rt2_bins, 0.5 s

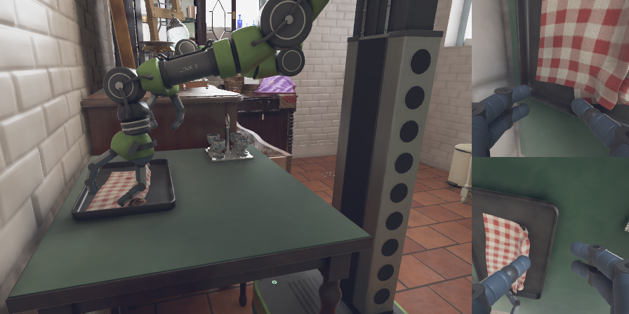R 529 -163 142, 6 26 -96, -96 -24 -12, 45, tips 0 -32 145, 12 31 146, -12 31 147. L 670 133 50, 52 7 -85, -85 5 -52, 47, tips 0 33 146, 12 -31 147, -12 -31 146. Base. Camera 567 803 320, -25 -92 -29, -96 26 0

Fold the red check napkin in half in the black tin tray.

0 170 158 79 96 133 143 163 128 128 128 128 128 128 128 128 128 101 109 130 115 163 127 161 128 127 127 128 128 128 128 128 128 128 128 128
